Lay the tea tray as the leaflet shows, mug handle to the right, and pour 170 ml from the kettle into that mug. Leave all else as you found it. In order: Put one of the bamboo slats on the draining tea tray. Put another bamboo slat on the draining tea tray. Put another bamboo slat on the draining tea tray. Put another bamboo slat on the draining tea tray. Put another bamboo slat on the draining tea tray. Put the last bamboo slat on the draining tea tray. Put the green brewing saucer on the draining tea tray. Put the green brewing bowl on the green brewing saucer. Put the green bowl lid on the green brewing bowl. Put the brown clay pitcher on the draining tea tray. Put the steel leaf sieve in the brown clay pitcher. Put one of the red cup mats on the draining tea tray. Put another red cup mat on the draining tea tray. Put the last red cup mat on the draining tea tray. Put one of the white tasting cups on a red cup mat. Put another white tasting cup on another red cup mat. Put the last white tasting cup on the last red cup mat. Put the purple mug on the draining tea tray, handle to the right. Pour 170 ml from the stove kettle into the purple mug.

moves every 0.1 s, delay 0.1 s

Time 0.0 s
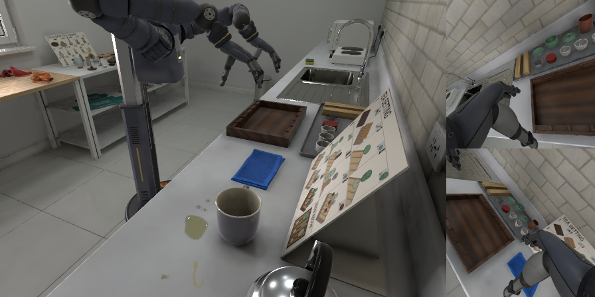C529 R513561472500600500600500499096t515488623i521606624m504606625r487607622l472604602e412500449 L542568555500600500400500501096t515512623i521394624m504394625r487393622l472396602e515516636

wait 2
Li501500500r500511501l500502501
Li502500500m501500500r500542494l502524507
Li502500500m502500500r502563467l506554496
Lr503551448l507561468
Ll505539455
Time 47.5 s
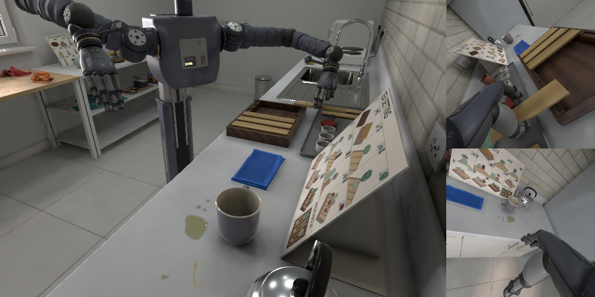C529 R425560427500600500559500419096t515488623i521606624m504606625r487607622l472604602e347500494 L597599530497600494540507591037t515479624i524427625m506427625r490458556l478459551e579543625

L439496494496500503500
L439496494496500503500
L440496493497500502500
L445499493497500502500
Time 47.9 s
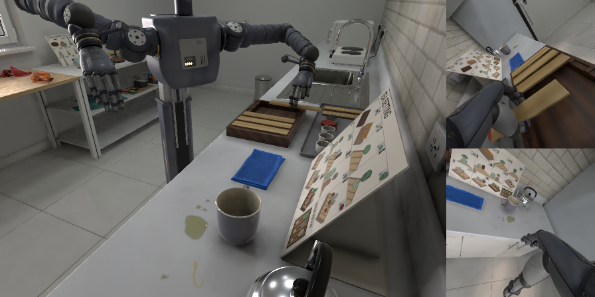C529 R425561427500600500559500419096t515488623i521606624m504606625r487607622l472604602e347500494 L571597527495599488540513591037t515479624i524427625m506427625r490457556l478458551e576539630

L453503494497500502500
L470509497
L487512499
L497508500
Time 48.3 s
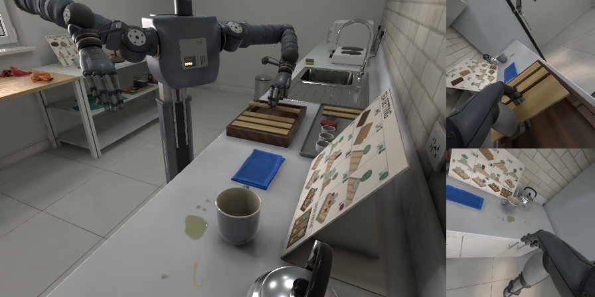C529 R425561427500600500559500419096t515488623i521606624m504606625r487607622l472604602e347500494 L551598524493599485539517590037t515479624i524427625m506427625r490457556l478458551e577540629

L500503500
hold
hold
L500504500499500498500
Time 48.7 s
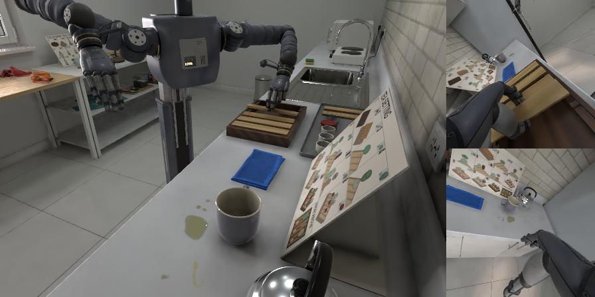C529 R425560427500600500559500419096t515488623i521606624m504606625r487607622l472604602e347500494 L550600524492599485539517590037t515479624i524427625m506427625r490457556l478458551e577541629

L500508500498500497500
L500508501
L499505501
L498503501
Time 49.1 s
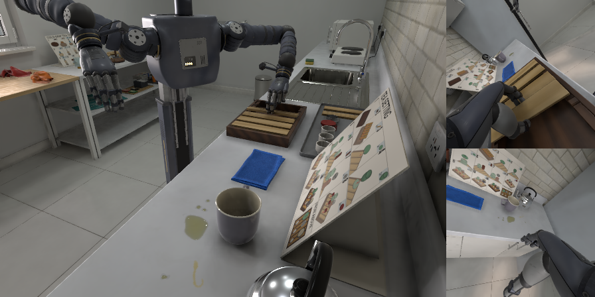C529 R425561427500600500559500419096t515488623i521606624m504606625r487607622l472604602e347500494 L550603524495598483540518590037t515479624i524427625m506427625r490457556l478458551e577541629

L497502501t501479495m500510497
L499501502
L501500504
L501500504
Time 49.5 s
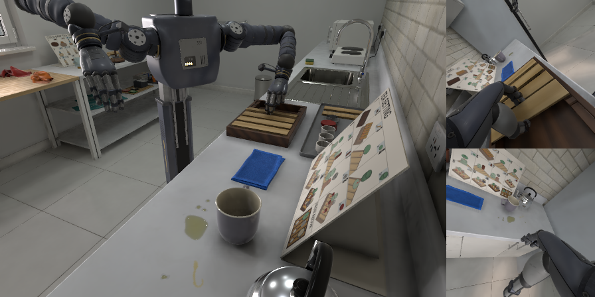C529 R425561427500600500559500419096t515488623i521606624m504606625r487607622l472604602e347500494 L549604524495598483540518590037t514479624i524427625m506427625r490457556l478458551e577541629

L501501503t501484497i499508499m500508498
L501500502t500495499i500503499m500503499
L500500500t500501500i500499500m500499500
L500500500t500503500i500498500m500498500
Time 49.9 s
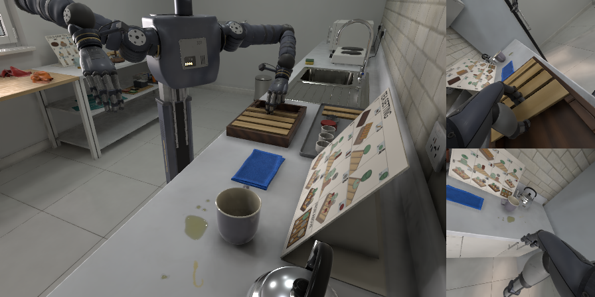C529 R425561427500600500559500419096t515488623i521606624m504606625r487607622l472604602e347500494 L550604525495598483540518590037t514479624i524426625m506426625r490457556l478458551e576540630

Lt500503500i500497500m500497500
Lt500503500i500497500m500497500
hold
Lt501502500r500502504l501502503
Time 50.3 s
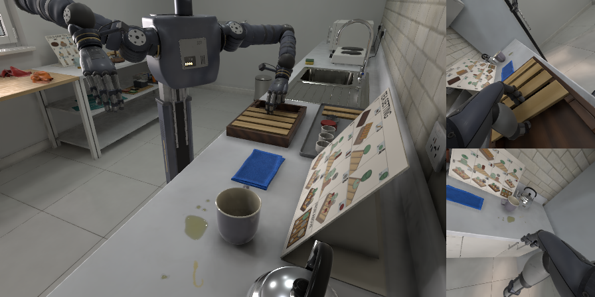C529 R425561427500600500559500419096t515488623i521606624m504606625r487607622l472604602e347500494 L550604525495598483540518590044t514482624i524423625m506423626r490457556l478458551e576540630

Lr500501503l500501503
L500499500t501504500i500497500m500497500r500502507l500501504
L501492500i500496500r500500504l500501502
L506486501i500497500m500497500r500500504l501502504
